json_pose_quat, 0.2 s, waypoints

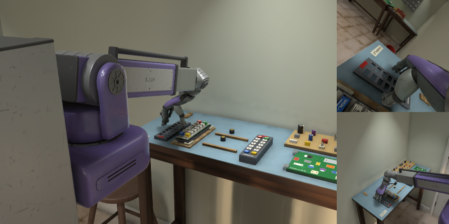R 636 160 32, 0 0 -100, -1 100 0, 70, tips 15 5 122, 21 90 123, 4 90 123, -12 91 119, -28 91 104. Base. Camera -459 -572 559, 78 53 -34, 56 -83 -3
{"arm": {"position": [0.636, 0.160, 0.032], "rotation": [0.001, 0.006, -1.000, 0.001], "gripper": 0.070, "thumb": [0.015, 0.005, 0.122], "index": [0.021, 0.090, 0.123], "middle": [0.004, 0.090, 0.123], "ring": [-0.012, 0.091, 0.119], "little": [-0.028, 0.091, 0.104]}, "base": [0.000, 0.000, 0.000]}

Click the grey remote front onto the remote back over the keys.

{"arm": {"position": [0.636, 0.159, 0.018], "thumb": [0.015, 0.006, 0.122]}}
